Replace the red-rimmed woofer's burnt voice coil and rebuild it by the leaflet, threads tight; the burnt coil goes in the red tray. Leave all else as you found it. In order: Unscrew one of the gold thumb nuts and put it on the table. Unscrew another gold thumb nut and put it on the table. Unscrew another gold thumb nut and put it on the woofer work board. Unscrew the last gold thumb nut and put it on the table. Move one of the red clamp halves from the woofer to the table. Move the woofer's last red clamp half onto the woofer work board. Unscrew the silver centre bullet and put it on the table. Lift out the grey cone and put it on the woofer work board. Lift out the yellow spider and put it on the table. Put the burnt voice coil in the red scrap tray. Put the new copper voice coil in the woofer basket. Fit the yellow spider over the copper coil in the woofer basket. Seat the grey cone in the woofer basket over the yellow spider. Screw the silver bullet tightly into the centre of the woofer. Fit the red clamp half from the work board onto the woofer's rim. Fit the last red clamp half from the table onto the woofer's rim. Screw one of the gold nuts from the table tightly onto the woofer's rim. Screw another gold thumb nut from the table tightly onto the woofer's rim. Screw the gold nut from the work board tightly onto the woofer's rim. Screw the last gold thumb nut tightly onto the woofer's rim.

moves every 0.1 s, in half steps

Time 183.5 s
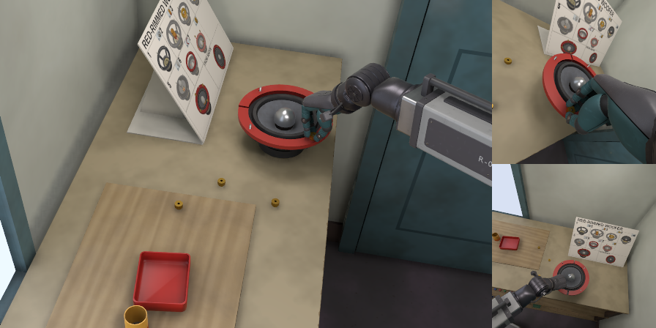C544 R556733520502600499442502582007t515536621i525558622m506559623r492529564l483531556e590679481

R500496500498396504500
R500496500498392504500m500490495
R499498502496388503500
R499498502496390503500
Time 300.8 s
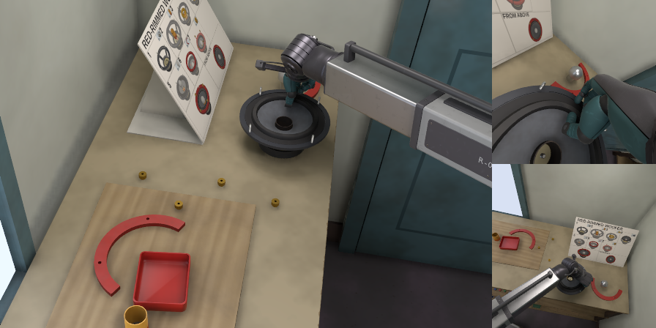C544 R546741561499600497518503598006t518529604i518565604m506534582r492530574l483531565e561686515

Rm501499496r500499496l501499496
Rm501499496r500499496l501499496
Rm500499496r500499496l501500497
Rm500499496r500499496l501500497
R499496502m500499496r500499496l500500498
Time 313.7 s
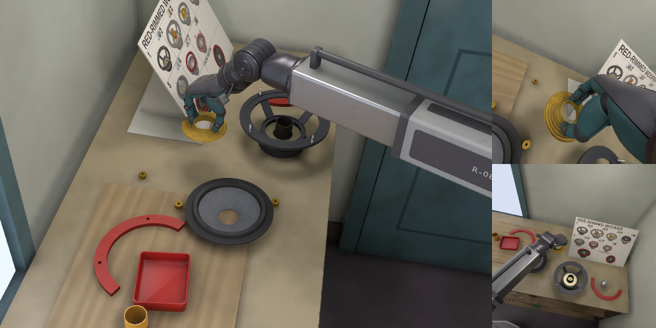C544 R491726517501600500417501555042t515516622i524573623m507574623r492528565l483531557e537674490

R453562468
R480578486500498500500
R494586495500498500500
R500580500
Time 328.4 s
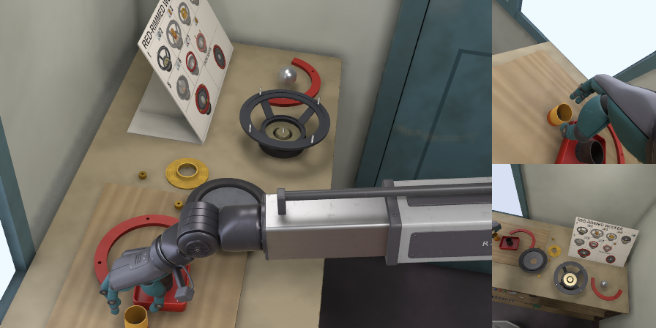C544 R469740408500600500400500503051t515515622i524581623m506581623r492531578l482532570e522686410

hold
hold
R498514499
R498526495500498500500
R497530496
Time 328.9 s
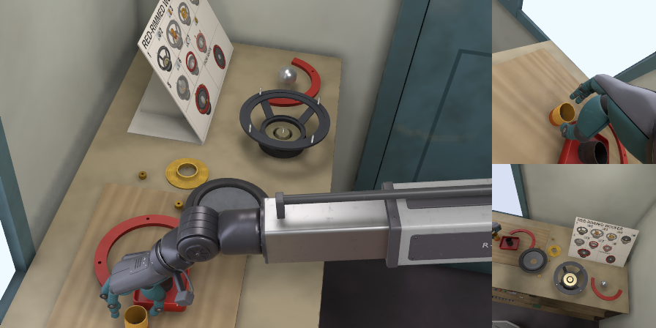C544 R469743408500600500400500503051t515515622i524581623m506581623r492531578l482532570e522689410

R498526499
R499516502
hold
R501500503
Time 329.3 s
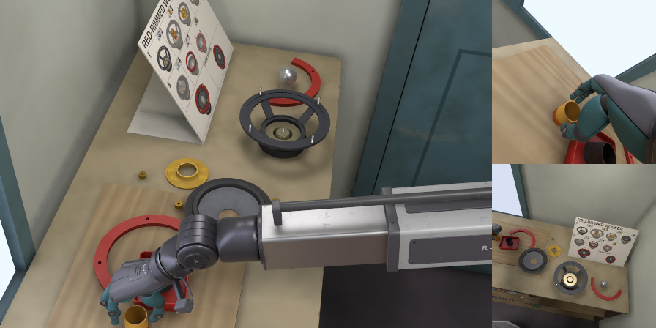C544 R469747407500600500400500502051t515515622i524581623m506581623r492531578l482532570e521692410

Rt500502500i500502500m500498500
Rt500505500i500498500m500494500
Rt500508500i500494500m500491500
Rt500510500i500492500m500489500
Ri500493500m500494500
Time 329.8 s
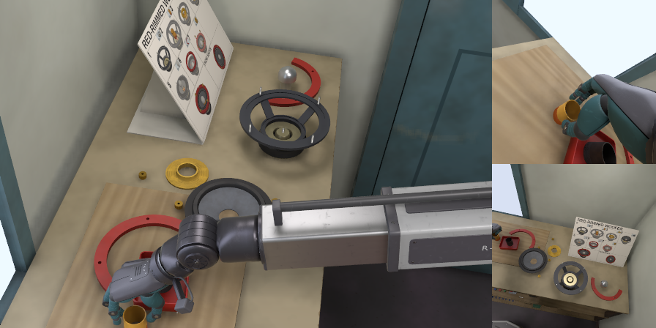C544 R469747407500600500400500502039t515521622i524576623m506573623r492531578l482532570e521692410

Rt500494500i500493500m500499500
Rt500498499i500494499m500495498
Rt501504498i500494499m500492498r500499498l501500499
Rt502513497i499495499m500491498r500499496l501499496
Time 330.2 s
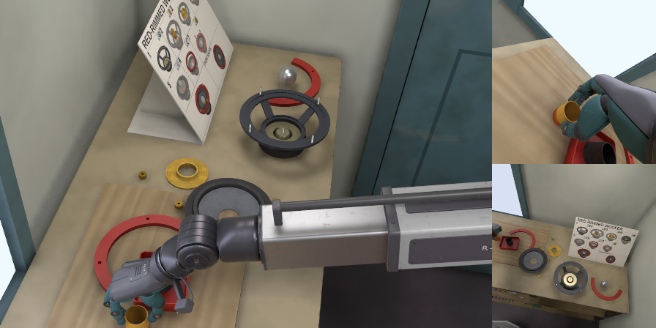C544 R469747407500600500400500502037t515518622i524570623m506570623r492531578l482532570e521692410

Rt501510498i500497500m500495499l502499496
Rm500495499r500499496l502499496
Rr500499496l502500496
Rr500499496l501499496
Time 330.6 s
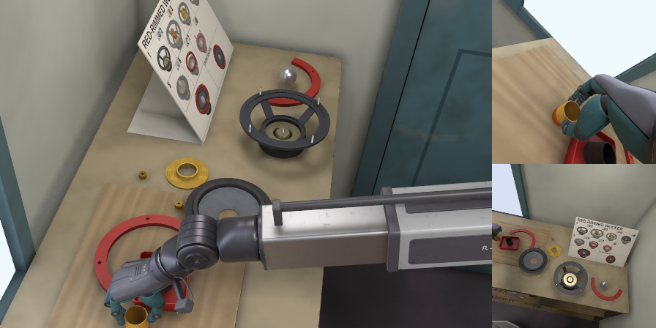C544 R469747407500600500400500502036t515519622i524570623m506569623r492530574l484531565e521692410

hold
Rr500499496l500500497
R501494503
R501472503r500499496
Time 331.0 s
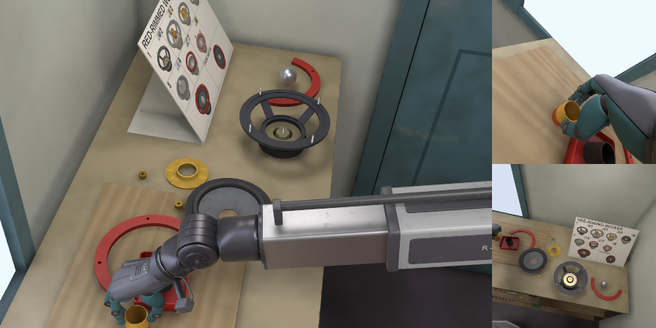C544 R469746407500600500400500502036t515519622i524570623m506569623r492529569l483530560e522691410

R499446502r500499496l500500498
R499420502
R500408504
R500404518500502500500m500494498r500500497l501501499
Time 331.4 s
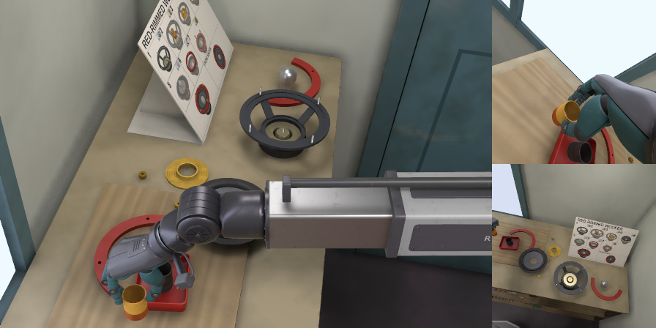C544 R469731407500600500400500502036t515519622i524570623m506569623r492528567l483530558e522678410

R502416537500506500500t500510498i499496499
R509448573500510500500t500511498i499495499m500493498
R514480604500514500500t500513498r500501498
R520496620498518499500t500511498i499496499
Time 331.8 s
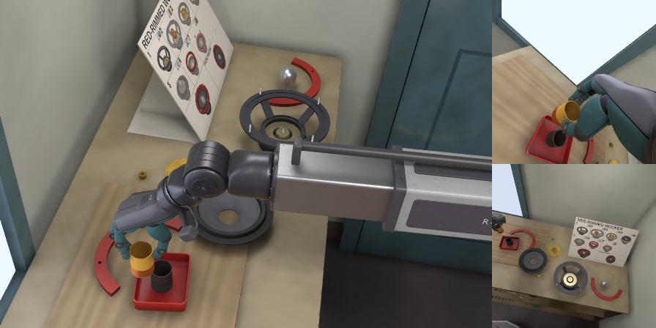C544 R471718425500600500401500511035t515519622i524570623m507569623r492528565l484531557e524668420

R523500622500518500500t500512498r499501498
R529500620501518498500t500510498r499500498
R531500619501518498500t500512498
R535500617502518501500i500495500
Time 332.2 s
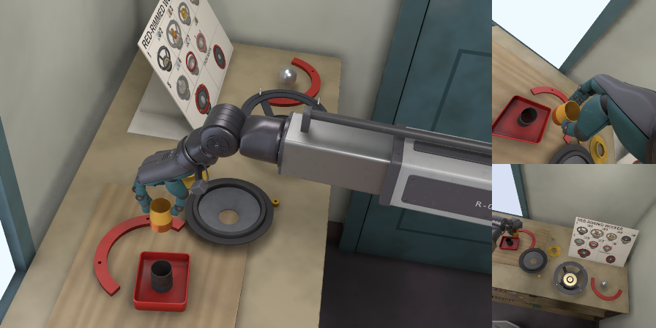C544 R477718448500600499403501523035t515519622i524570623m507569623r492529565l483531557e529668439

R540500615502518501500
R544500612501518498500m499492497
R547500614501518498500i499495499
R551500611502518501500
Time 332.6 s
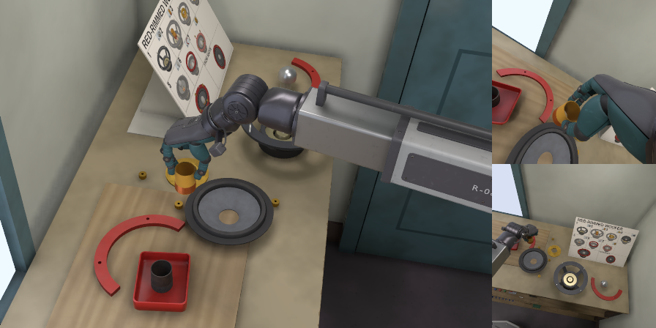C544 R488718476500600499407500537035t515519622i524570623m506569623r492529565l483531557e537668457

R553500606502518501500t500511498i499496499m500493498
R557500603501518498500t501512498
R560500602501518498500
R562500601501518498500t500513497
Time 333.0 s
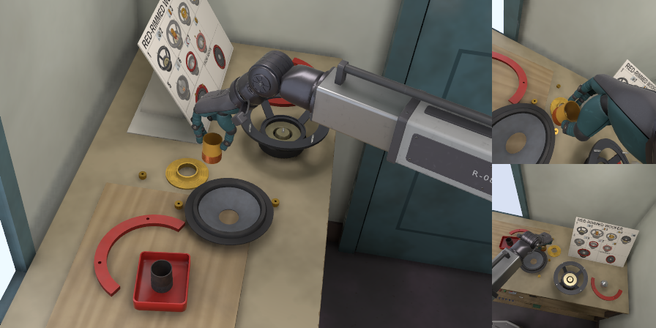C544 R499718496500600499412500548035t515519622i524570623m506569623r492529565l483531557e547668472

R565500596502518501500t500511498
R571500597502518501500t500513497i499495499
R573500593501518498500t500511498i499496500
R575500589501518498500t500512497i499495499
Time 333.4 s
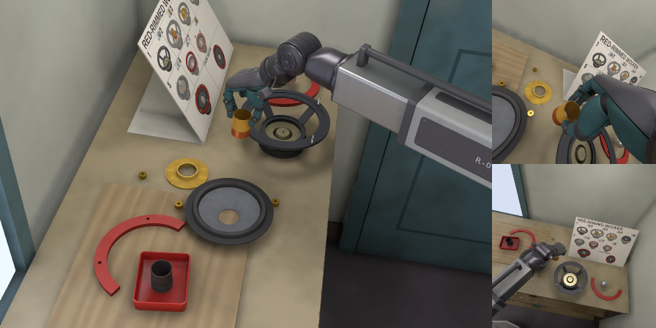C544 R516718519500600499421500561035t515519622i524570623m506569623r492529565l483531557e558668487

R576500586501518498500
R580500583501518498500
R580502578501516498500
R572510568503514499500
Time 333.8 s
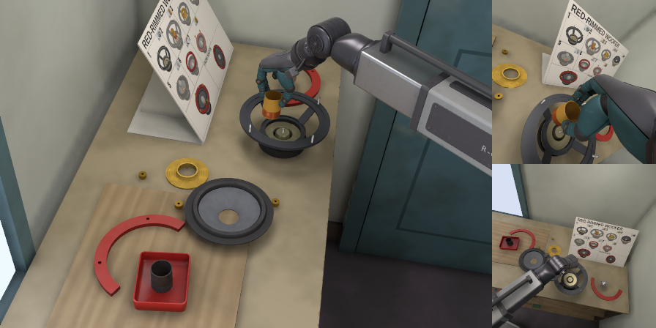C544 R534719536500600499429500570035t515519622i524570623m506569623r492529565l483531557e571668499

R557522552503512499500
R538536532501508498500
R519548516
R505550504500502500500t500508499i500497500m500494498
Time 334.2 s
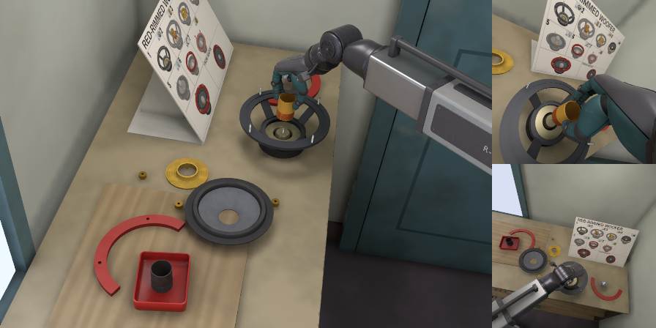C544 R541726542500600500432500574035t515519622i524570623m506569623r492529565l483531557e578674505

R500546500l500500501
R498528499
hold
hold
hold
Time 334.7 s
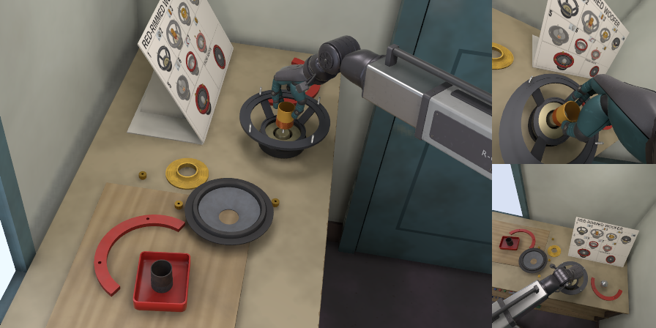C544 R541732542500600500433500574036t515519622i524570623m506569623r492528564l483531557e578679504

R499500502
hold
R497506501
R497514501499500497500
R497522501497500496500
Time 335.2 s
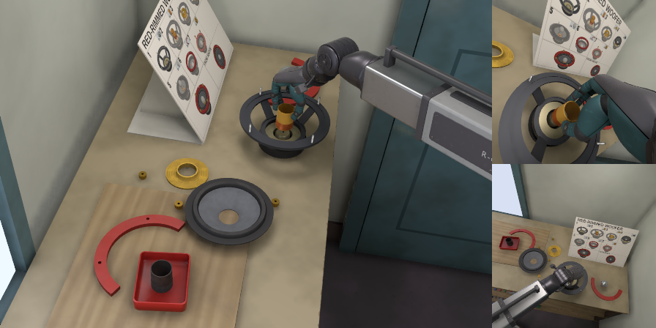C544 R541734543501600499433501574036t515519622i524570623m506569623r492528564l483531557e577680505

R497526501
R498526499
R500524500
R499524502
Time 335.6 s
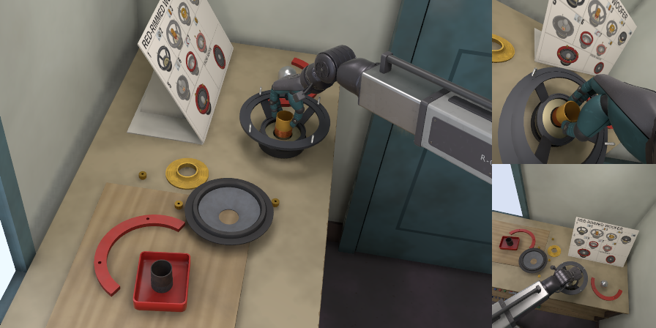C544 R541740542501600498433502574036t515519622i524570623m506569623r492528564l483531557e577685505

R499526502
R498520499
hold
hold
hold
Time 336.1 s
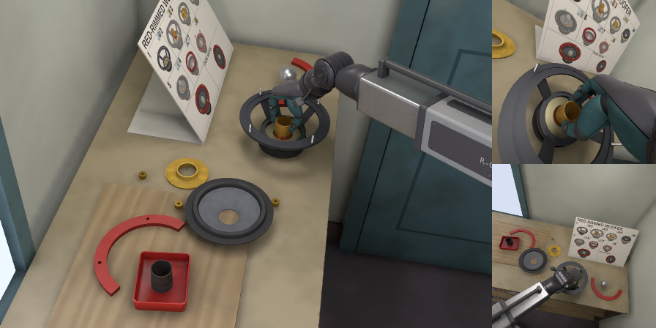C544 R541743542501600498433502574036t515519622i524570623m506569623r492528564l483531557e577688505

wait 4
Rt500504499i500498500m500497499r500500499
R498502499t500501500i500501500m500501500r500500501l500500501
Rt500499500r499500500l500500499
Ri500501500m500501500r500500499l500500499
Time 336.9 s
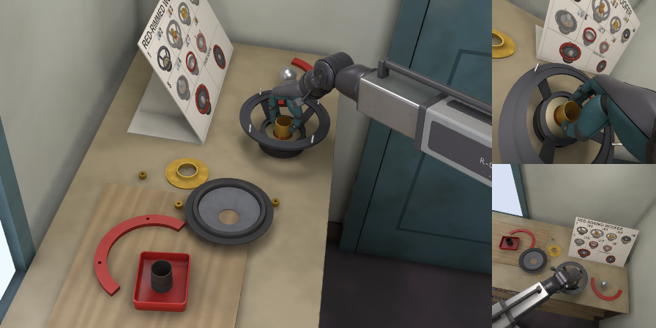C544 R541743542501600498433502574038t515517622i524571623m506571623r492528565l482531557e577688505

Rt500499500i500501500m500501500r500500499l501500500
Rt500499500i500502500l500500501
Rt500495500i500505500m500505500r500500501
Rt500494500i500509500m500509500r500501505l500500506
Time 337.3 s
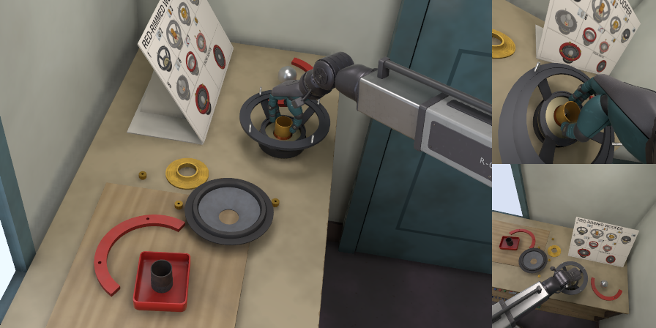C544 R541743542501600498433502574044t515515622i524575623m506574623r492528565l482531557e577688505

Rt500496500i500507500r500501506l500500509
Rt500499500l501499508
Rt500502500r500501503l500501507
Rt500503500r500501503l500502504
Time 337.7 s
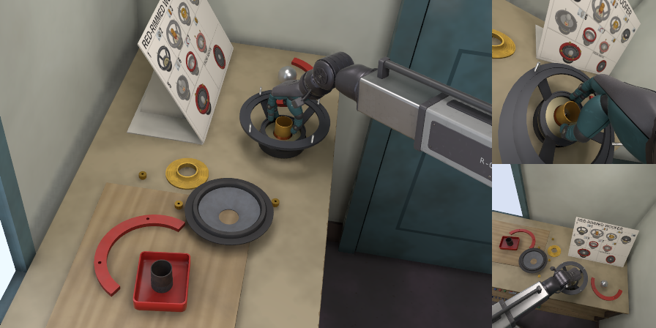C544 R541743542501600498433502574052t515513622i524580623m506580623r492530572l482531566e577688505

Rr499501503l500502505
Rr499501503l500501502
Rr499501503l500501502
Rr500501503l501501502
hold
R500486500r500500501l501500501
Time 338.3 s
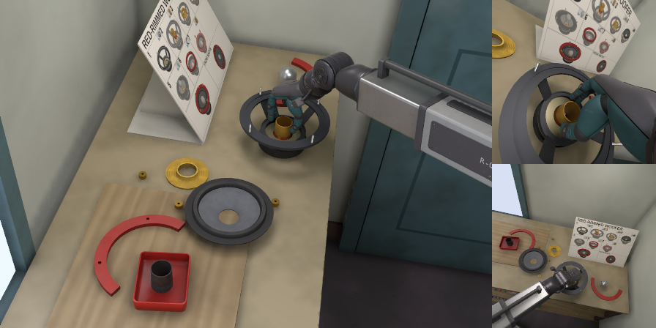C544 R541743542501600498433502574050t515515622i524580623m506580623r491531578l482533570e577688505

R500464500
R496440500l500500501
R490422497500498500500
R468428489500496500500t500496500i500504500m500504500
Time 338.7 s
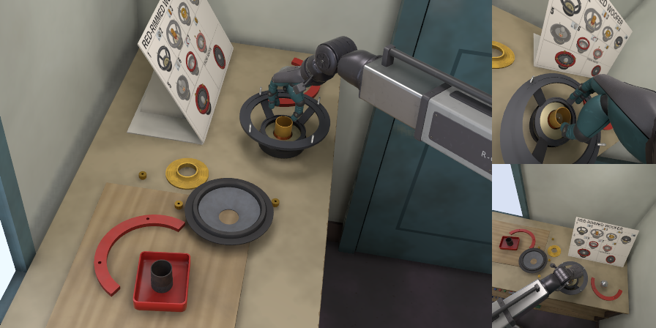C544 R540731542501600499432502574050t515515622i524580623m506580623r491532578l481532571e576678505

R432454476500490500500
R406480466500486500500
R395494456500486500500
R395500451501486503500
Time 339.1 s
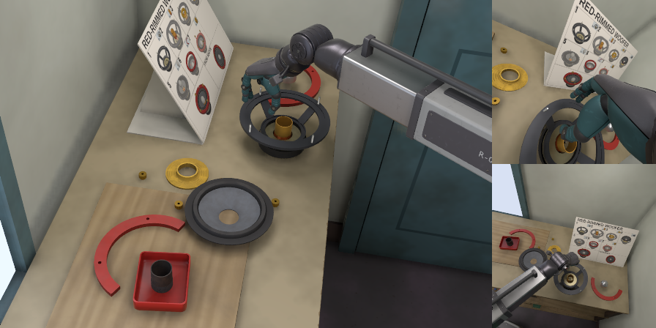C544 R525725536502600499427502568057t514511622i524584623m506584623r491532578l481532571e562673501

R396502448501484503500
R396502443501484503500
R398500440499486502500
R405508439499486502500
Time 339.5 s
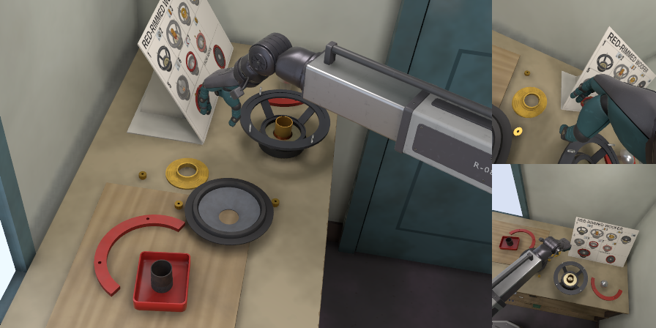C544 R502725524501600500420501560058t515511622i524584623m506584623r491531578l481532571e543673493

R418524445501486503500
R437544456501490503500
R464562474
R485572490499498502500
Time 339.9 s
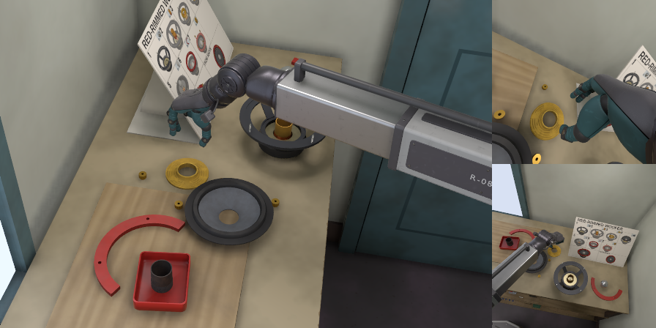C544 R486732513501600500415500553058t515511622i524584623m506584623r491531578l481532571e532681487

R496578498
R502572501
R502560501
R500540500
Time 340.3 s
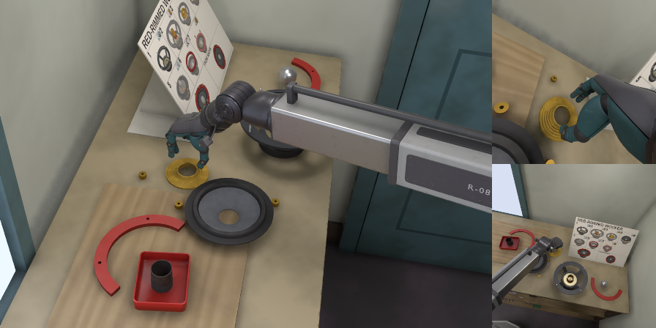C544 R485749512500600500415500552058t515511622i524584623m506584623r491531578l481532571e531694487

R500518500
hold
hold
hold
R499512502
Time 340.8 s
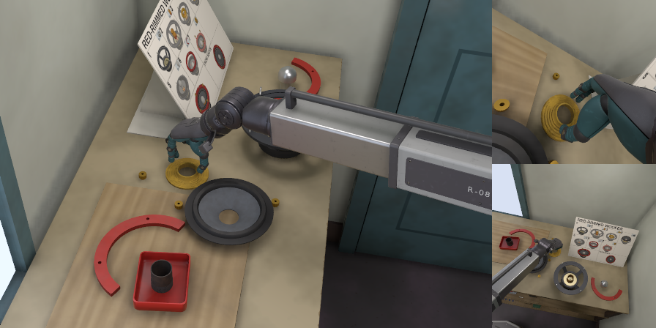C544 R485751512500600500415500553058t515511622i524584623m506584623r491531578l481532571e531696487

R499522502
R499526502
R499522502
R500514500
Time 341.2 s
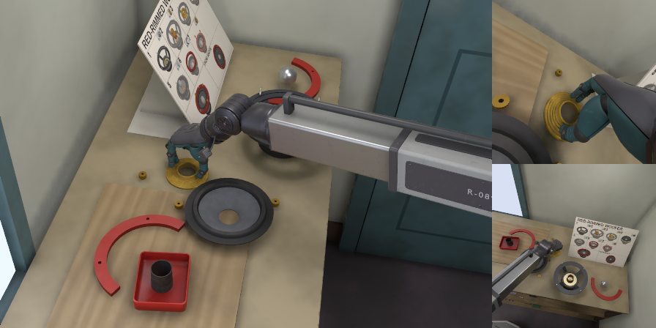C544 R485756512500600500415500553058t515511622i524584623m506584623r491531578l481532571e531700487

hold
hold
R499500502t500502500m500498500
Rt500506500i500497500m500494500
Rt500509500i500494500m500491500
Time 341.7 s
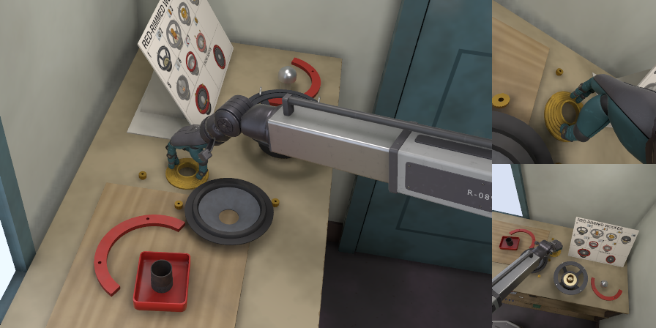C544 R485757512500600500415500553055t515513622i524584623m506582623r491531578l481532571e531701487

Rt500510500i500490500m500494500
Ri500491500m500494500
Rt501498500i499504500m500497499l501500500
Rt501502499i499503500m500495499r500499497l501500498
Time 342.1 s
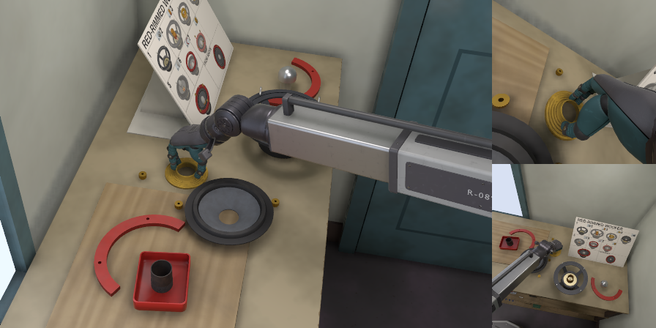C544 R485757512500600500415500553046t515517623i524578623m506577623r491531578l482532571e531701487

Rt501507498i499501500m500493498r500499496l502499496
Rt500510498i500497500r500499496
Rt500511497i500495499m500492498r500499496l502499496
Rt500510498i500496499m500491498r500499496l502499496
Rt500513498i500494499m500488498r500499496
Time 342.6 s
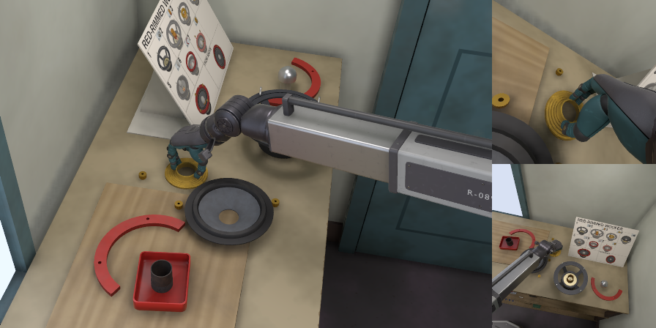C544 R485757512500600500415500553043t516518622i524577623m506576623r491530574l483531565e531701487

Rr500499496l501499496
R500496500r500499496l501499496
R500476500
R499450502i499497500r500499496l500500498
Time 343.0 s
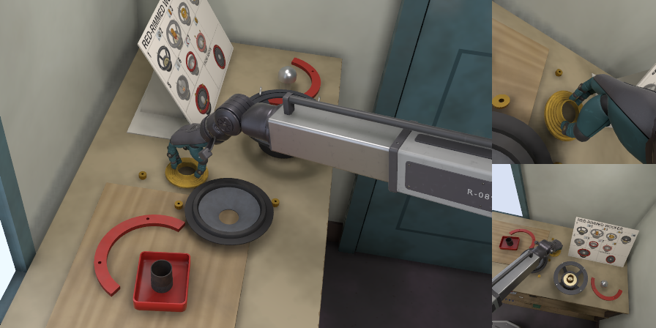C544 R485755512500600500415500553042t515517622i524575623m507575624r492529570l484530560e531699487

R499426502
R501412503r500499496l500501499
R502406501
R508408506
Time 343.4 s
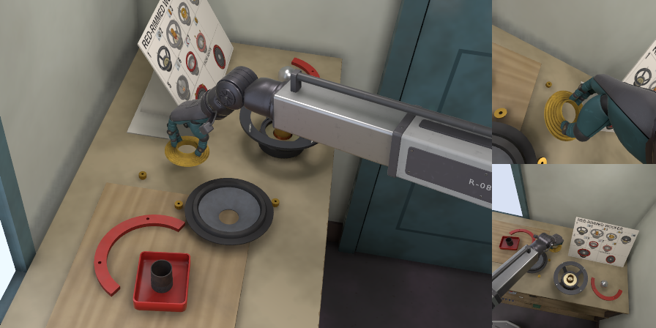C544 R485736513500600500415500553043t515518622i523576623m507575624r492528567l483530558e532683487

R533430525498504499500t499513497r500500497l500501499
R562454546498510499500
R585478559500514500500
R597494562501514498500
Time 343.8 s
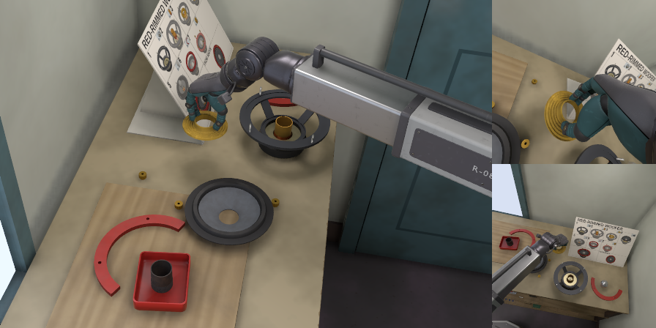C544 R497725521500600500418500558043t515518622i523575623m507575624r492528565l483531556e542673492

R603500563501514498500
R603500558500516500500
R601500553500516500500i500497500r500501498
R603502550501514498500
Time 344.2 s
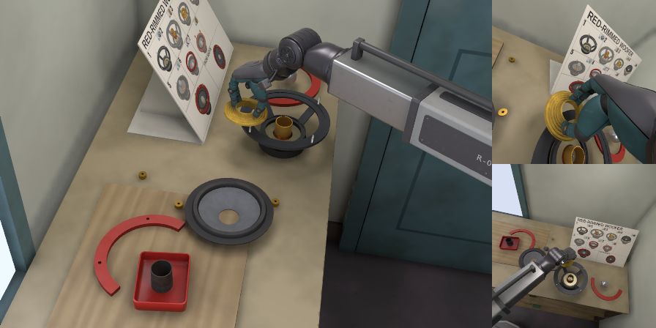C544 R520725534499600500426500567043t515517622i523575623m507575624r492528565l483531556e561673500

R597506542501514498500
R585510535499514497500
R564522524499510497500
R540534515501506498500
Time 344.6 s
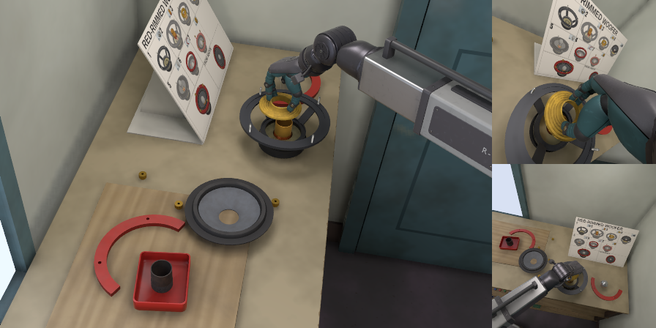C544 R538726541500600499432500573043t515518622i524575623m507575624r492529564l483531556e576675504

R518540509
R503540504
R498526499
hold
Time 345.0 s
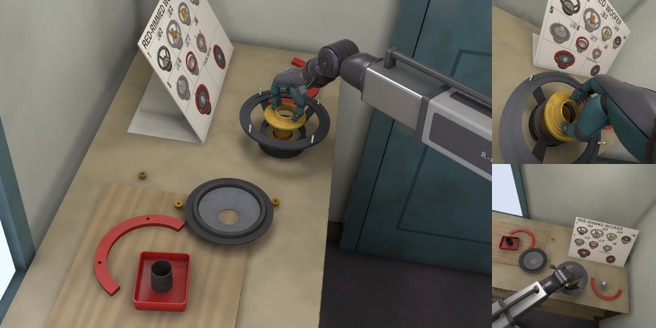C544 R541734542500600500433500574043t515518622i524575623m507575624r492529564l483531556e578681504

hold
hold
R498510499504500497500
R496520498504500495500
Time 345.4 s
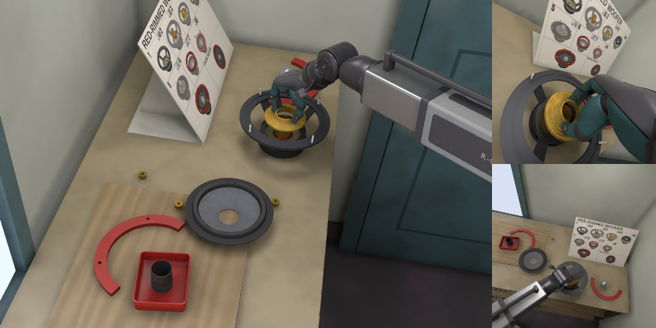C544 R541735542501600501433500574043t515518622i524575623m507575624r492529564l483531556e578682504

R498524499504500497500
R499524502
R499524502
R498524499
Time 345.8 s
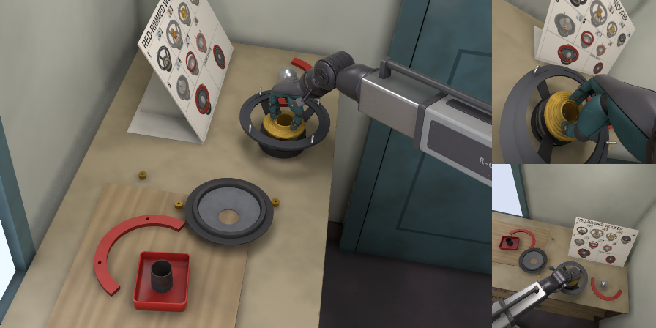C544 R541741542502600503433500574043t515518622i524575623m507575624r492529564l483531556e577686503

R498522499t501513498
R499520502
R499514502
hold
